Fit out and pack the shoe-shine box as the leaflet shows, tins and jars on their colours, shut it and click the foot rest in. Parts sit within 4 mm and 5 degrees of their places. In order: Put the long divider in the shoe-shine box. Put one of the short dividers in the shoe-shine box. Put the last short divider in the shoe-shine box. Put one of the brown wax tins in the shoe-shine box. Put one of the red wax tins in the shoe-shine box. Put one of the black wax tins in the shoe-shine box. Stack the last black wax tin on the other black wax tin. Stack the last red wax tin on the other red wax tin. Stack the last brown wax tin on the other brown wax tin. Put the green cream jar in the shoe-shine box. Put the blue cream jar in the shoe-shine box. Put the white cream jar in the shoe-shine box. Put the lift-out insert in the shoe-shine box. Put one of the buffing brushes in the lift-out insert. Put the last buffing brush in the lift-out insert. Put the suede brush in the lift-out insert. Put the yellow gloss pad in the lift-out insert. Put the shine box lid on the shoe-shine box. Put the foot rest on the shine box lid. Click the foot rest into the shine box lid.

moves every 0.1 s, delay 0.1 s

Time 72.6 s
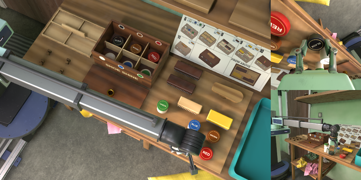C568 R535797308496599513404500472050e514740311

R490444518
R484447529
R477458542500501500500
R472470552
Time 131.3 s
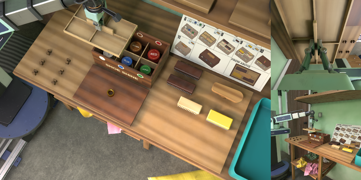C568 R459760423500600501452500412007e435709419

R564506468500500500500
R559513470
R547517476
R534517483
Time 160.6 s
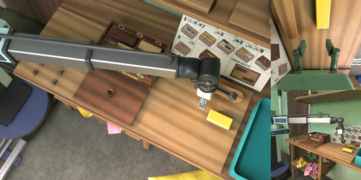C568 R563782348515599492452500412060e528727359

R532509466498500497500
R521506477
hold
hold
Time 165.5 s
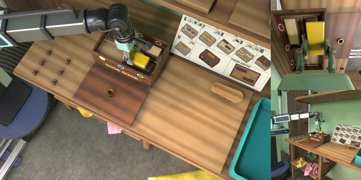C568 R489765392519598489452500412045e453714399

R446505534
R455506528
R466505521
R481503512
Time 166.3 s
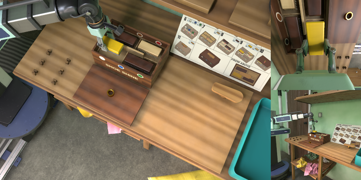C568 R466768407519598490452500412045e431716411

R500507501
R501515501
R501524501
R500530500
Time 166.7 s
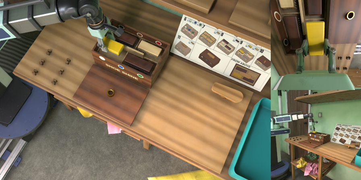C568 R466769408519598490452500412045e431718412

R500531500
R499527500
R500518500
R500509500501500501500
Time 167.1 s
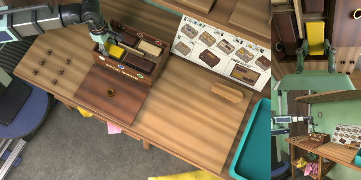C568 R466780408519598490452500412045e431726412

R500503500
hold
R500501500500500500500
hold
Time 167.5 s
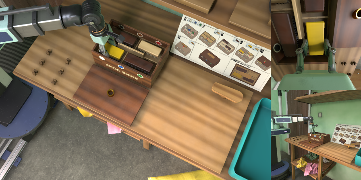C568 R466781408518598490452500412045e431728411

hold
R500501500500500501510
R500500500500500501506
hold
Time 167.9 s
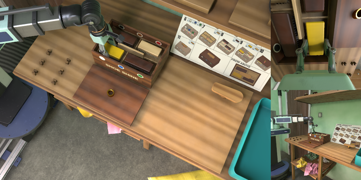C568 R466782408519598490452500412045e431728412

R499500499500500500500
R499495499
R500487500
R500475500
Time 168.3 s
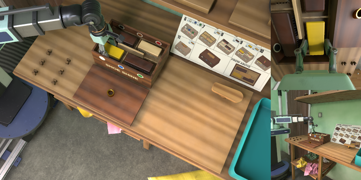C568 R466781408518598490452500412051e431728412

R500463500
R500459495500500501500
R501462488501500502500
R501476475502500503497
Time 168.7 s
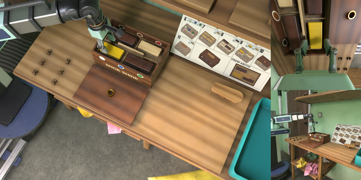C568 R466769407518598490453500412051e431719411

R502494461503500505500
R501509449503500506500
R502518442503500507500
R502521439504500508500
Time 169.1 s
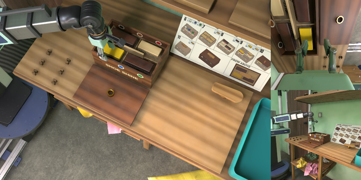C568 R466766397514599493453500412048e434715401

R502522438504500508500
R501524441504500508500
R501529447503500507500
R500530460502500505500
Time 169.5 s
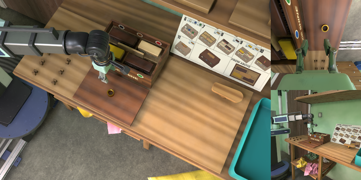C568 R466775374504600499453501412048e439720381

R500530475
R500523488
hold
hold
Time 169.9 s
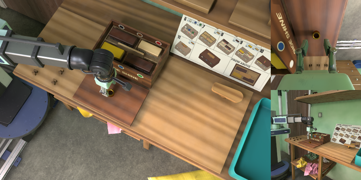C568 R466784366500600500453501412048e442728371

hold
hold
R500508500
R500516500
R500525500
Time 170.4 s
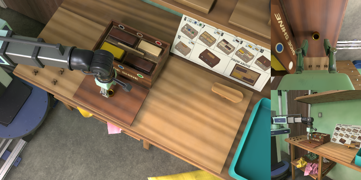C568 R466785365501600500453500412048e442730371

R500529500
R500528500
R500523500
R500514500
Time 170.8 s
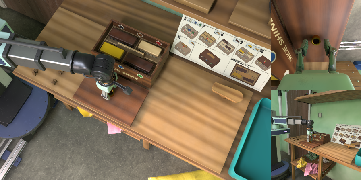C568 R466794365500600500453500412048e442737371

R500507500500500501500
hold
hold
hold
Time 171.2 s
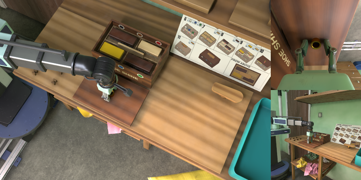C568 R466798365500600500453500412048e442740371

R500500500500500500467
hold
hold
R500501500
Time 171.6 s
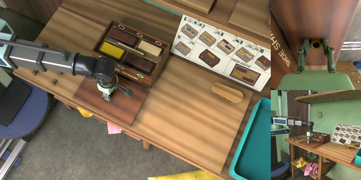C568 R466798365500600500453500412030e442740371

hold
hold
R500491500
R500479500
R500462500
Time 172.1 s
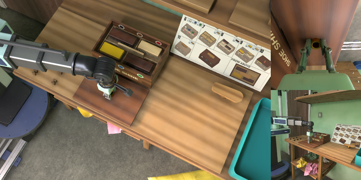C568 R466797365500600500453500412028e442740371

R500449500
R500442500
R500439501
R502439505
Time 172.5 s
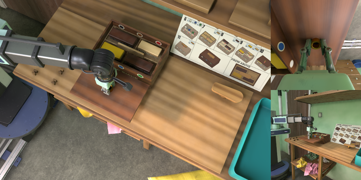C568 R466780365500600500453500412028e442728371

R506442511
R512453524
R518466536
R524484548
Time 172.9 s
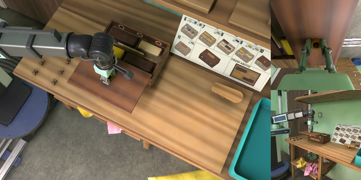C568 R469762370500600500452500412028e444712374

R528498554
R529508557
R529512558
R528514556
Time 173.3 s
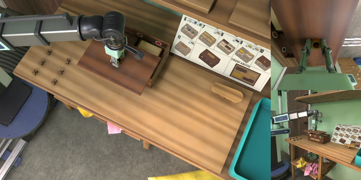C568 R478762387499600500452499412028e453709388

R526515552
R521514542
R515511531
R508506518
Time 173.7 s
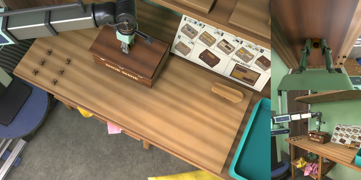C568 R486766402499600500453499412028e462713402

hold
R501500502
hold
R500499500
hold
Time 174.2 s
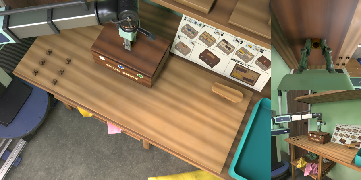C568 R489768407500600500453500412028e464715406

R500501500
R500505500
R500509500
R500510500
R500508500
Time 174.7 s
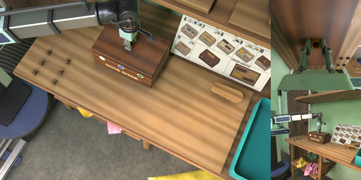C568 R489769407500600500453500412028e464716406

hold
hold
hold
R500502500500500500516
hold
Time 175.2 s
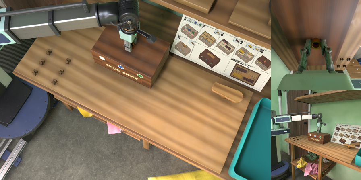C568 R489772407500600500453500412028e464718406

hold
hold
hold
hold
R500495500
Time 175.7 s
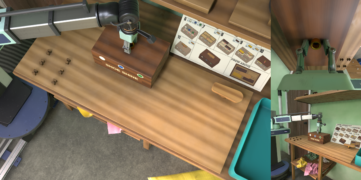C568 R489772407500600500453500412044e464718406

R500487500
R501477500
R503470499
R511473495499500499500
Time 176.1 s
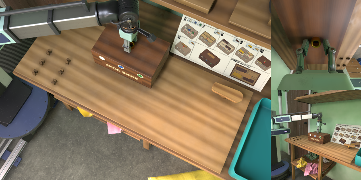C568 R489769407500600500453500412044e464716406

R523485490499500498500
R538498484498500497500
R551508478498500496500
R559513474497500495520
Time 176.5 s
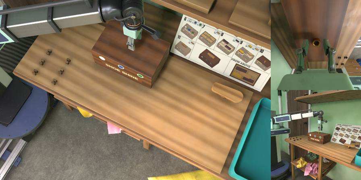C568 R495762404501600499453500412044e470710404

R563516472497500494500
R564517473497500494500
R564516473497500494500
R564516472497500494500
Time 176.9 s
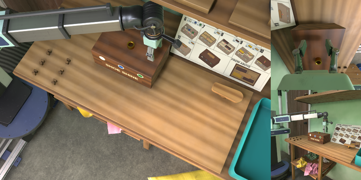C568 R515767395507600496453500412065e486714398

R564516472497500494500
R564516472497500494500
R564516472497500494500
R563517473497500494500
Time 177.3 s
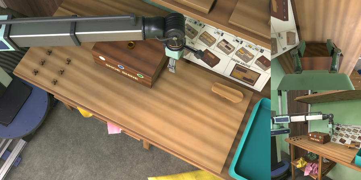C568 R536773385513599492453500412064e504719391

R563517473497500494500
R564516473497500494500
R564515472497500494500
R563515472498500495500
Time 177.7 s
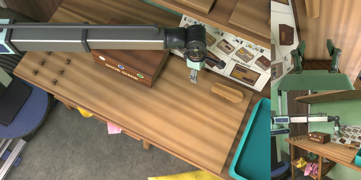C568 R557778375519597489452499412065e521724384

R561514473498500495500
R554511477498500495500
R543509482498500496500
R529506488498500497500
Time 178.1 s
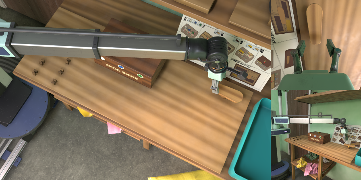C568 R577783366525596487452500412065e539729376

R515503493499500498500
hold
hold
hold
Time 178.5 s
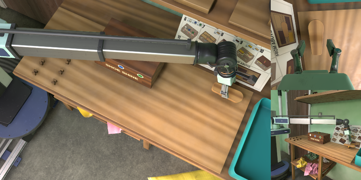C568 R585784362527595485452500412065e544731374

R500511500
R499521500
R499529501
R500528501
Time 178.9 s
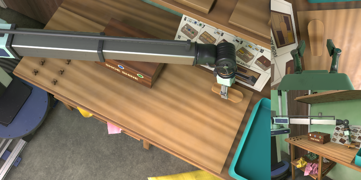C568 R584787362527595485452500412064e544734374

R500519501
R500511500
hold
hold
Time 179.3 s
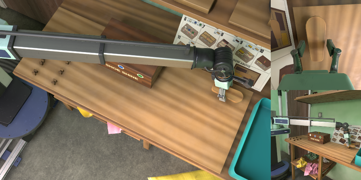C568 R584795363527595485452500412065e544740374

R500500500500500500469
hold
hold
hold
R500501500
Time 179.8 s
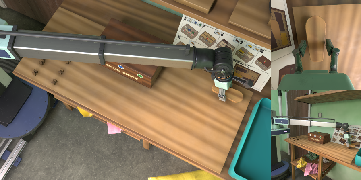C568 R584795363527595485452500412049e544740374

R500501500
hold
hold
R500490500
R500477500
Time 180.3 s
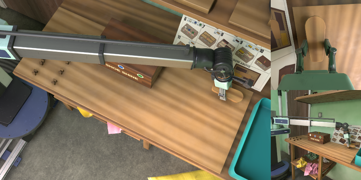C568 R584795363527595485452500412048e544740374

R499459501
R495449502
R484452507
R469460513
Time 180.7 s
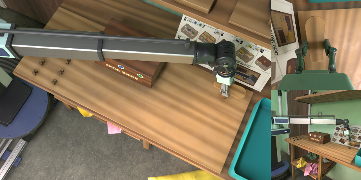C568 R584784363527595485452500412048e544731374

R454471520
R443478524
R438482527
R436483528
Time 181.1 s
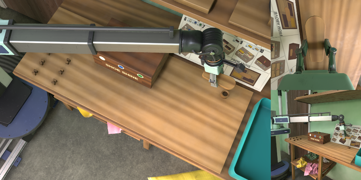C568 R571773369527595485452500412048e531721380

R436483528
R436484527
R436484527
R436483528
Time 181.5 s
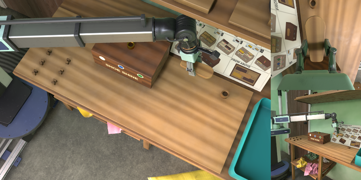C568 R548767380527595485452500412048e510716389

R436483528
R436483527
R437484527
R436484527
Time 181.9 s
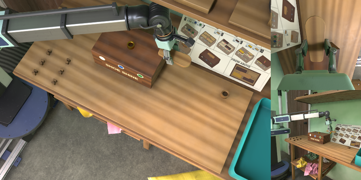C568 R529762388528595485452500412048e489711397

R436487527
R435490528
R436495528
R440500526
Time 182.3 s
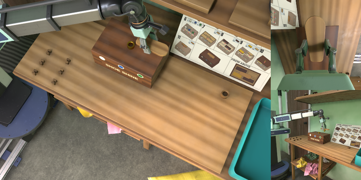C568 R505757399528595485452500412048e468707406

R450503521
R463504516
R478503509
hold
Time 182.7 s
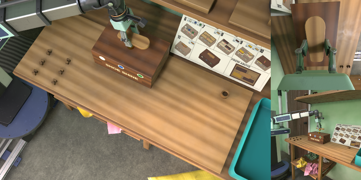C568 R489757407527595485452500412048e450708413

hold
hold
hold
R500504501500501499500
R500509501
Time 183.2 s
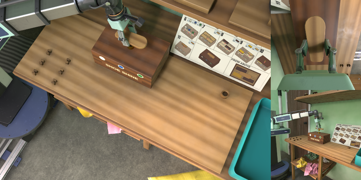C568 R488758407527595485452500412048e448709414

R500512501500501499500
R500512500500501499500
R499511500
R499510500
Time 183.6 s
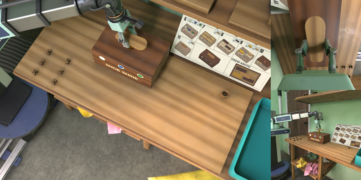C568 R488761407528595485451500413048e448712414

R500507500
hold
R500501500
hold
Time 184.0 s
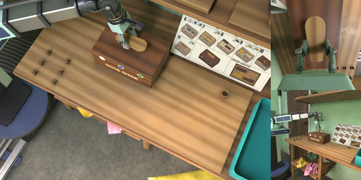C568 R488764407528595485451501413048e447714414

hold
R500503500
R500506500
hold
R500504500500500500513
hold
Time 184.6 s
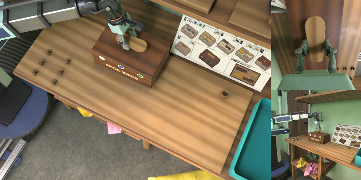C568 R488765407528595485451500413048e447715414

hold
hold
R500499500501500502500
R501494500504500509500
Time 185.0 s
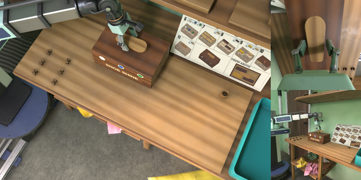C568 R488766407528595485451501413061e447716414

R502488499508499517500
R503485499511499522500
R503484498512499522500
R502489499509499516500
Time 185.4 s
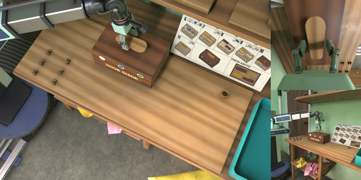C568 R488763407514599492452500413061e456711410

R501494499505500509460
R500498500501500504460
R499499501500500501460
R500500501500500500460
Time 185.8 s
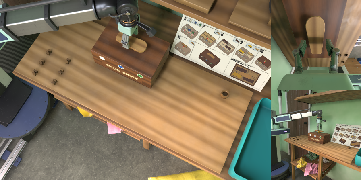C568 R489760407500600500452500412051e464708406

R500500500500500500472
hold
hold
hold
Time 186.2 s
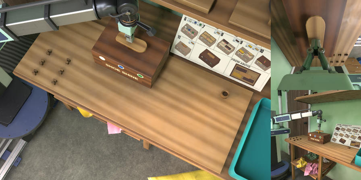C568 R489760407500600500452500412000e464708406

R500501500
R500504500
R500507500
R500510500
R500511500
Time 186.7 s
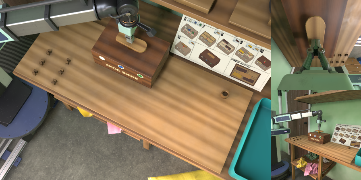C568 R489761407500600500452500412000e464709406

R500512500
R500515500
hold
hold
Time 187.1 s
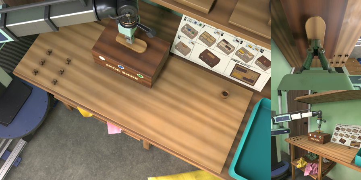C568 R489762407501600500452500412000e464710406

R500509501
R500503501
R500498501
R500494501
R500493500
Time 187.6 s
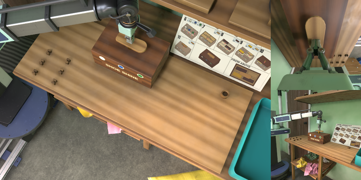C568 R489762407500600500452500412000e464709406

hold
hold
R500499500
hold
